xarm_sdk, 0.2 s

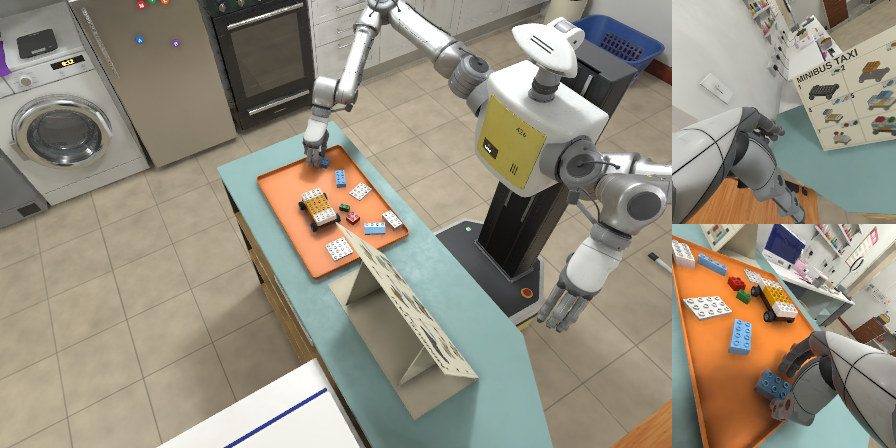R 557 -390 32, 0 0 -100, 80 59 0, 43, tips 14 23 133, 25 82 135, 7 82 134, -11 44 70. L 424 459 291, 0 0 -100, -91 -42 0, 104, tips 9 10 133, 25 -112 135, 6 -113 135, -11 -113 131. Base. Camera 977 633 1089, -25 -55 -79, -88 47 -5
right.set_servo_cartesian([557.3, -389.7, 32.2, 180.0, 0.0, 126.5])
right.set_gripper_position(349)
right.move_thumb(14.2, 23.4, 133.0)
right.move_index(25.1, 82.3, 135.0)
right.move_middle(7.0, 81.9, 134.4)
right.move_ring(-10.9, 43.5, 70.3)
left.set_servo_cartesian([423.7, 459.3, 290.6, -179.9, -0.3, -65.0])
left.set_gripper_position(850)
left.move_thumb(8.8, 9.9, 133.1)
left.move_index(24.9, -112.5, 134.8)
left.move_middle(6.5, -112.6, 135.3)
left.move_ring(-11.4, -113.2, 131.3)
base.move(0.0, 0.0, 0.0)

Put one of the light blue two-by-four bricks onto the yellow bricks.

right.set_servo_cartesian([557.4, -389.8, 27.3, 179.9, 0.0, 126.5])
right.set_gripper_position(299)
right.move_thumb(14.2, 30.4, 133.0)
right.move_index(25.1, 77.3, 135.0)
right.move_middle(7.0, 77.9, 134.4)
right.move_ring(-9.9, 43.5, 70.3)
left.set_servo_cartesian([423.9, 459.2, 290.5, -179.9, -0.3, -65.0])
